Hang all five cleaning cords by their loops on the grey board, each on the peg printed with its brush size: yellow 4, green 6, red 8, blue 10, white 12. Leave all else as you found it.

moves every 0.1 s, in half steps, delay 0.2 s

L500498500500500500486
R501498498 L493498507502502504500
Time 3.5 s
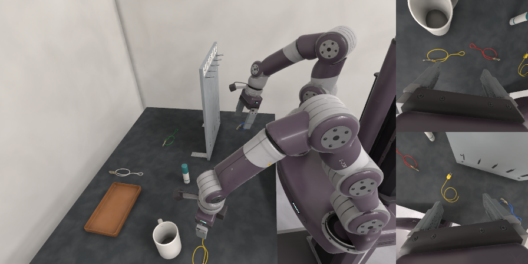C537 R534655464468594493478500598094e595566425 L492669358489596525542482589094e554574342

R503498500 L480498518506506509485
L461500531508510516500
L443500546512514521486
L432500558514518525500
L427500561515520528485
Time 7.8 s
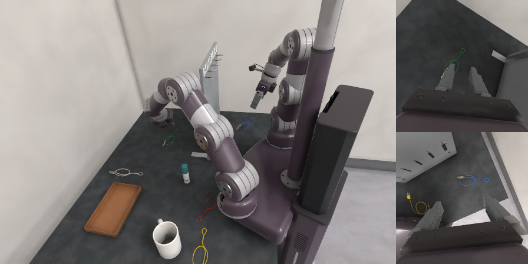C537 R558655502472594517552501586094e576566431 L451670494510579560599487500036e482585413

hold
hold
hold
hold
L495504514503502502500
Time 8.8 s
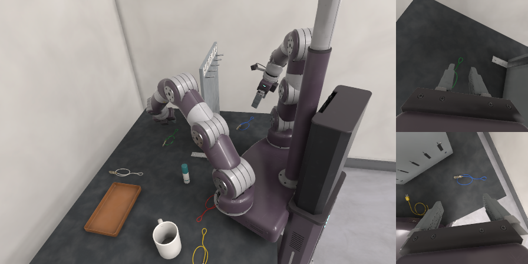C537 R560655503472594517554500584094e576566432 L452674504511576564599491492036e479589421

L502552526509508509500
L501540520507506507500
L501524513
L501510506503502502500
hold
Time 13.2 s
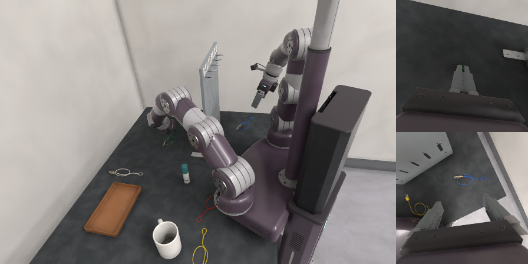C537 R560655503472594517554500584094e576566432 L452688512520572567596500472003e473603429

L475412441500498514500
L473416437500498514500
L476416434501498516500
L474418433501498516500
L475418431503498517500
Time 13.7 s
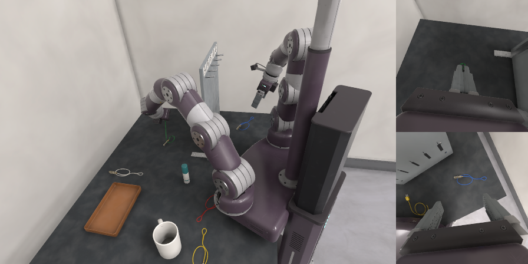C537 R560655503472594517554501584094e576566432 L447664499511572568596511473003e479585415

L475420431502498518500
L476420429502498518500
L479420429502496518500
L479418429502496521500
L481420430502496521500
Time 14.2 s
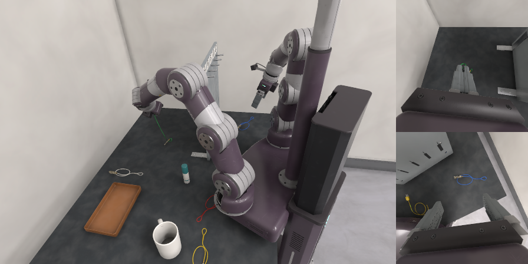C537 R560655502472594517554501584094e576566432 L440643481498571571593526476003e488573399

L483426434502496518500
L484434440502494518500
L484440450502496518500
L486448458501496516500
L487458466501496513500
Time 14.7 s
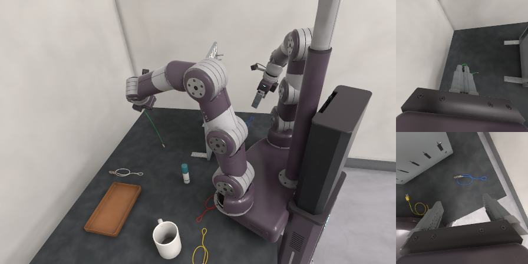C537 R560655502472594517554500584094e576566432 L435623464483567572588543481003e500567385

L490466473500498510500
L492476480500498507500
L495484487501498506500
L499492492
L500496497499500502500
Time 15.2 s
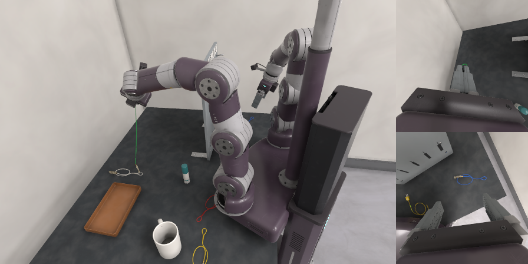C537 R560655502472594517554500584094e576566432 L432613456474563573583553484003e506565381

hold
hold
hold
hold
hold
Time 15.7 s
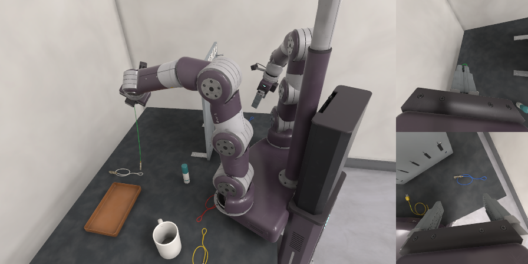C537 R560655502472594517554500584094e576566432 L431612455472563572583554484003e507565380

L500500500
hold
hold
hold
hold
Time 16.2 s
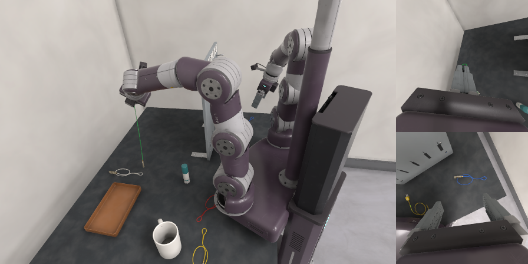C537 R560655502472594517554500584094e576566432 L431612455472563572583554484003e507565380

hold
hold
B497498500
B489495500
B479490500
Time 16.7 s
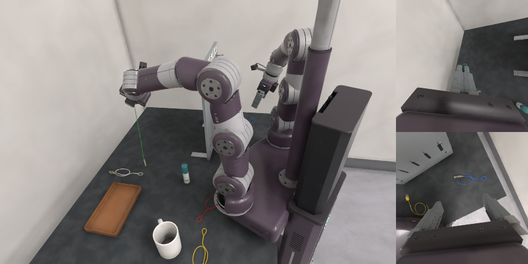C537 R560655502472594517554500584094e576566432 L431612455472563572583554484003e507565380

B469485500
B460481500
B452478500
B446474500
B442472500
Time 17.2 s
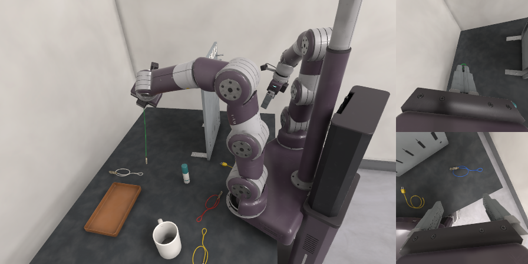C537 R570655500472595517554500584094e589566428 L441613452473563573583554484003e521565377

B439471500
B438470500
B438470500
B441472500
B445474500
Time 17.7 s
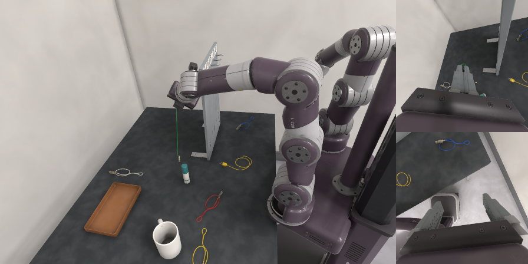C537 R606655490472594517554500584094e621566420 L477612443473563572583554484003e553565368

B451477501
B458480501
B467484500
B477489499
B487494500
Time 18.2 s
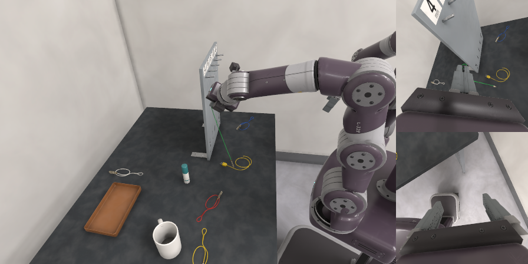C537 R633655483472594517554501584094e651566412 L505612435472563572583554485003e582565361

hold
hold
hold
hold
hold
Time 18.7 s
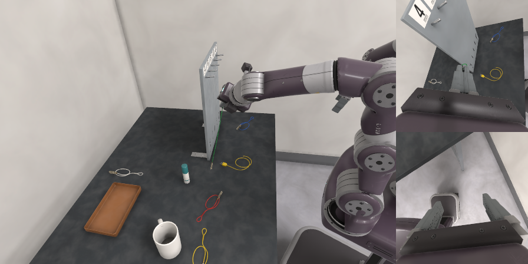C537 R642655481472594517554500584094e658566411 L514612433472563572583554485003e589565359

L503498500
hold
hold
hold
hold
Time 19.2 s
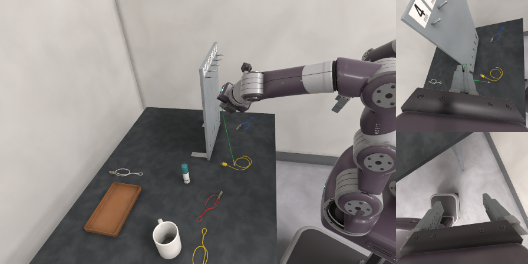C537 R642655481472594517554500584094e658566411 L513612433472563572583554484003e589565359

L500500517505500506500
L501500537508498516500
L504498557509494526500
L509494567509490533500
L516490568506486536500
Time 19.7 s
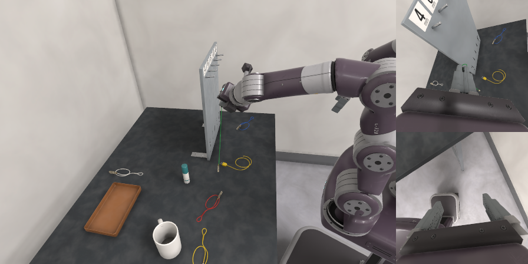C537 R642655481472594517554500584094e658566411 L513613436470561574581557486003e589565359

L522488559503482537500
L525486547505482535500
L527488538505484535500
L527488531506486536500
L526486528509490536500
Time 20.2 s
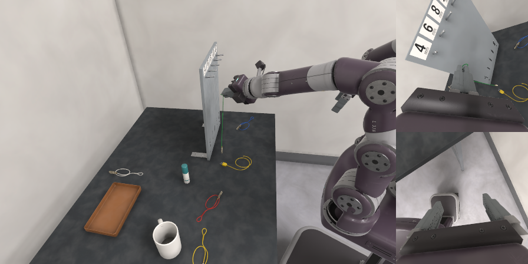C537 R642655481472594517554500584094e658566411 L517610453444542572560580499003e592566361

L522482525511494537500e501518513
L517480524512500538500e496510517
L511478520515508535500e494506515
L506476516514514529500e492504511
L499476509510516524500e491500509
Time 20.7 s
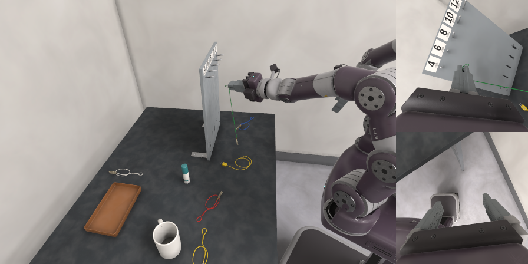C537 R642655481472594517554500584094e658566411 L523607460429518568533594510003e593572363

Re500498503 L494480505506516519500e490494508
L492484501502514514500e491496506
L493488500502512511500e492498501
Re500500500 L496492499501510508500e493496503
L498496499e496496502
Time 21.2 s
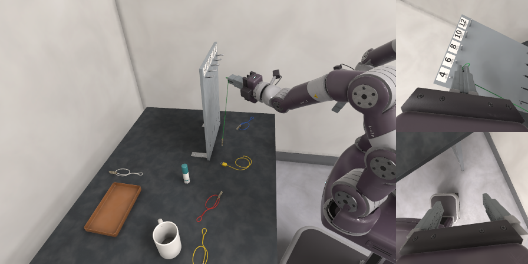C537 R642655481472594517554500584094e658566411 L524602463437496577513598516003e590572366

L498498499e497498500
Le500498500
hold
hold
hold
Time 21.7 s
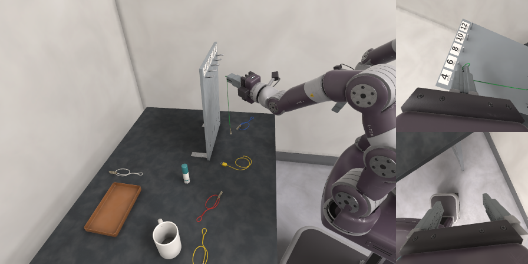C537 R642655481472594517554500584094e658566411 L523600463441493581510598516003e589571366

hold
hold
hold
hold
hold
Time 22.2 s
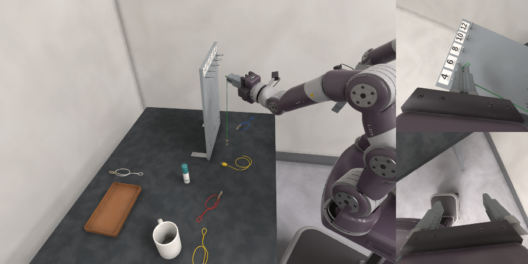C537 R642655481472594517554500584094e658566411 L523600463441493581510598516003e589571366

hold
hold
hold
hold
hold
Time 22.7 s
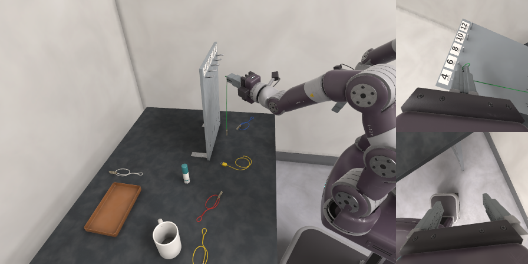C537 R642655481472594517554500584094e658566411 L523600463441493581510598516003e590571366

hold
hold
hold
hold
hold
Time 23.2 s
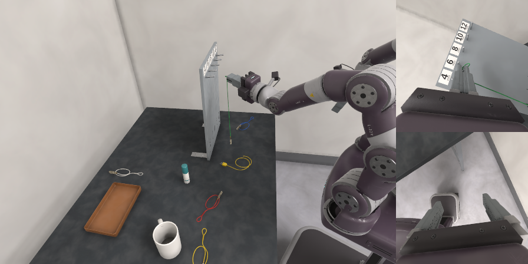C537 R642655481472594517554500584094e658566411 L523600463441493581510598516003e590571366

hold
hold
hold
hold
hold
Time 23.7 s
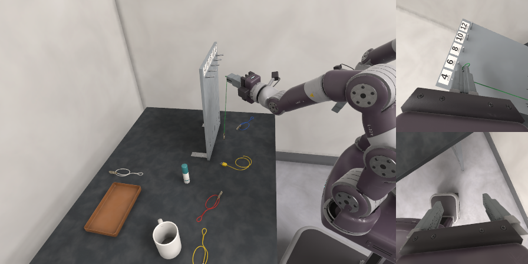C537 R642655481472594517554500584094e658566411 L523600463441493581510598516003e590571366

hold
hold
hold
hold
hold
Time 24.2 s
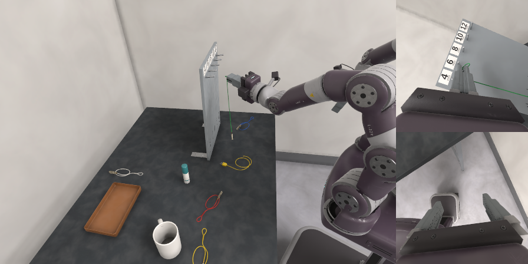C537 R642655481472594517554500584094e658566411 L523600463441493581510598516003e590571366

hold
hold
hold
hold
hold
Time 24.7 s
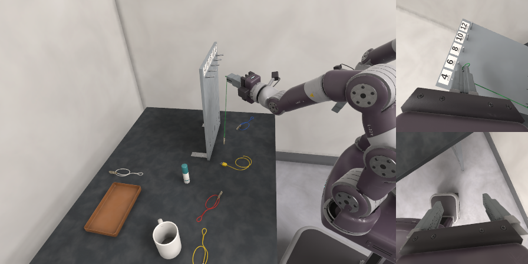C537 R642655481472594517554500584094e658566411 L523600463441493581510598516003e590571366

hold
hold
hold
hold
hold
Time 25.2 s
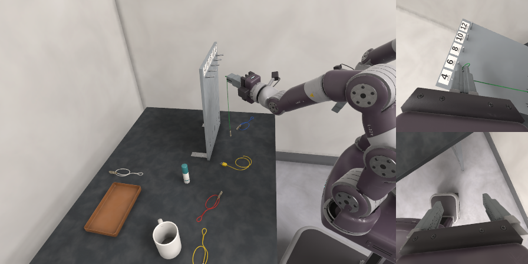C537 R642655481472594517554500584094e658566411 L523600463441493581510598516003e590571366

hold
hold
hold
hold
hold
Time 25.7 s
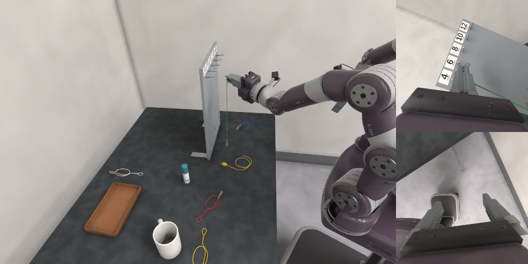C537 R642655481472594517554500584094e658566411 L523600463441493581510598516003e590571366

hold
L493488507
Re500502500 L488478514e492492511
L483474517
L479476519
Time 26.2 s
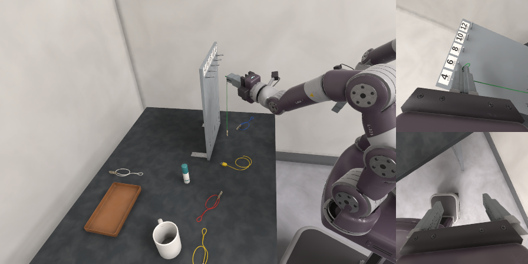C537 R642655481472594517554500584094e658566411 L522599464441493581509598516003e589571366

L475476519
L473478518
L476488510
L480502501
L483510496
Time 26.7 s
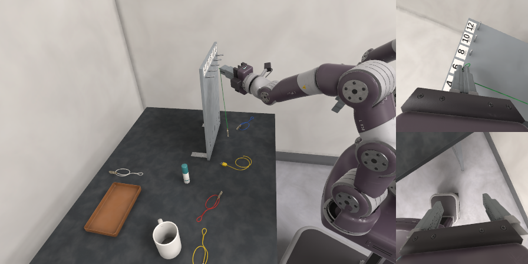C537 R642655481472594517554500584094e658566411 L516593469441493581510598516003e586570370

L483510496
L481508499
L478504504
L480502508
L484502508
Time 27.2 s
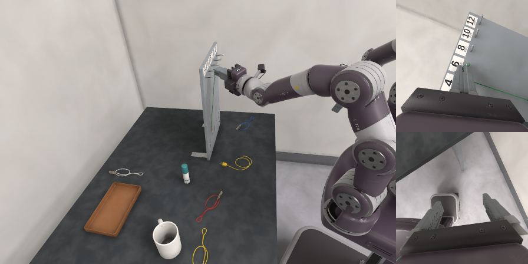C537 R642655481472594517554500584094e658566411 L511595470441493581509598516003e583571372

L490500503
hold
hold
hold
hold
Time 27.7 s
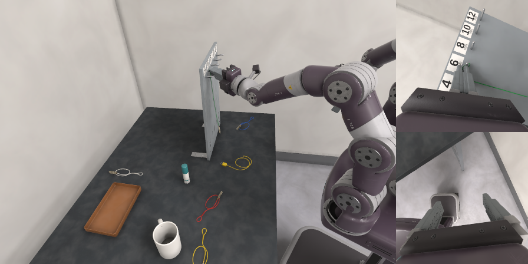C537 R642655481472594517554500584094e658566411 L508596471441493581510598516003e581572375

hold
hold
hold
hold
hold
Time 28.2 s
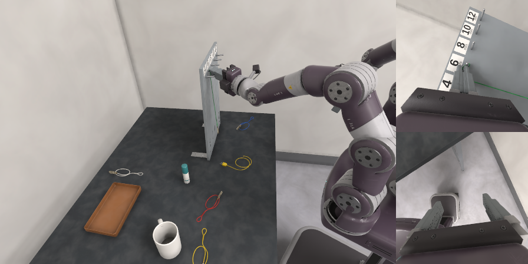C537 R642655481472594517554500584094e658566411 L508596471441493581509598516003e581572375

hold
hold
hold
hold
hold
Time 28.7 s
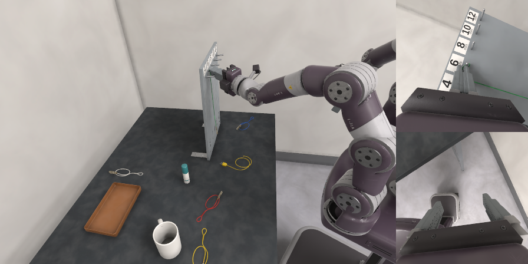C537 R642655481472594517554500584094e658566411 L508596471441493581509598516003e581572375

hold
hold
hold
hold
hold
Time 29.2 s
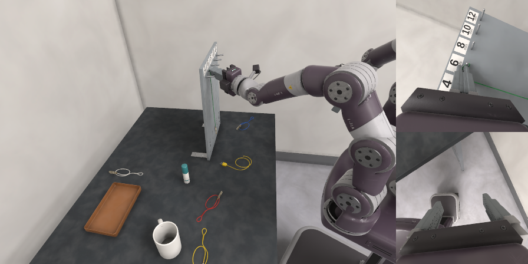C537 R642655481472594517554500584094e658566411 L508596471441493581509598516003e581572375

hold
hold
hold
hold
hold
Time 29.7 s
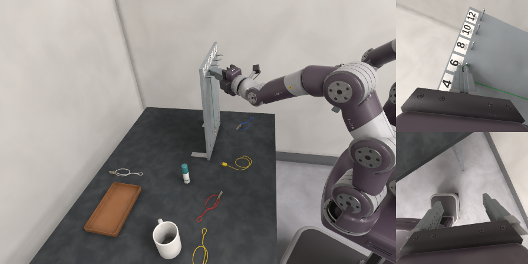C537 R642655481472594517554500584094e658566411 L508596471441493581509598516003e581572375

L501498498500500500511
hold
hold
hold
L500500500
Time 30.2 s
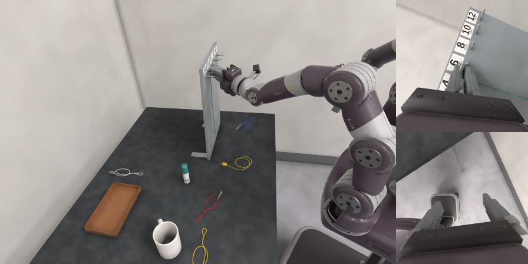C537 R642655481472594517554500584094e658566411 L508596471441493581509598516014e581572375

L502510501
L503524502
L507538507
L514546512
L529540511
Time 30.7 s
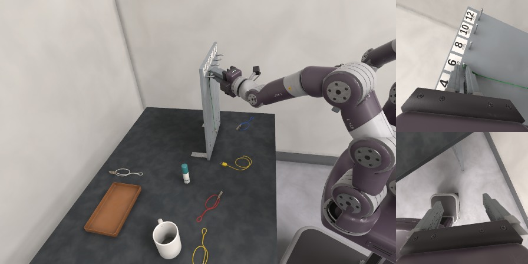C537 R642655481472594517554500584094e658566411 L508598472441493581510598516014e580573376

L546530501
L554520475494496498500
L550520450487492494500
L525530440481488489500
L498542437475482487522
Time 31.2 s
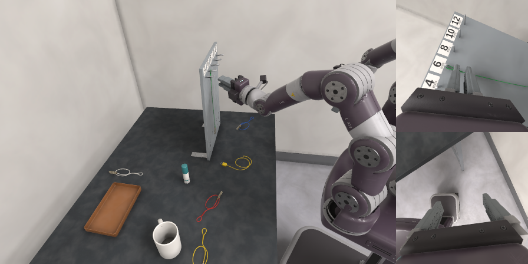C537 R642655481472594517554500584094e658566411 L517608472440494580510598514014e583573376

L482550436472478485500
L480554435470478484500
L480554432469476485500
L479552429469476485500
L479554426470476484500
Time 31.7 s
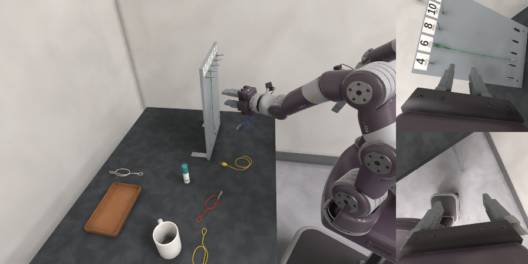C537 R642655481472594517554500584094e658566411 L518617457430515570518598498036e589570368

L477552425472476485500
L477552422470476486500
L476550419470476484500
L474550418470478484500
L473548417471478482500
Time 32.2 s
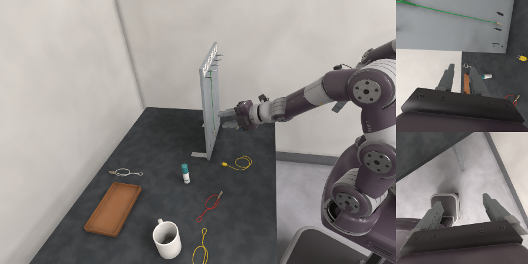C537 R642655481472594517554500584094e658566411 L511633437421542545534591476036e589568365

L472548414469478481500
L475548411469480481500
L474546408471480479500
L474546406471480479500
L472546404472482478500
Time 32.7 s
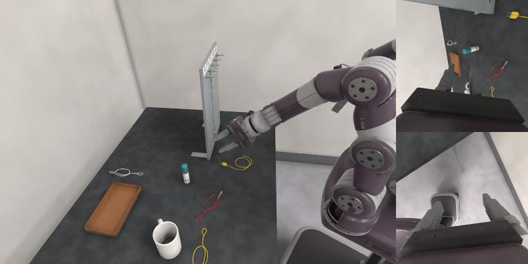C537 R642655481472594517554500584094e658566411 L504646415423562516553575461036e585567367

L469546405472484478500
L469548405473484476500
L472552407473484476500
L473554413474484474500
L476560417474484474500
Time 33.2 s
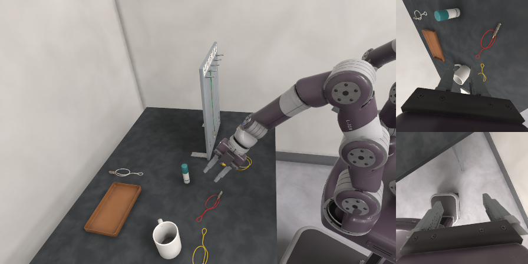C537 R642655481472594517554500584094e658566411 L496659391437577488572552454036e575569369

L478566423475484473500
L481570430475486473500
L483572437477488474500
L486572446480488476500
L491564457484490481500
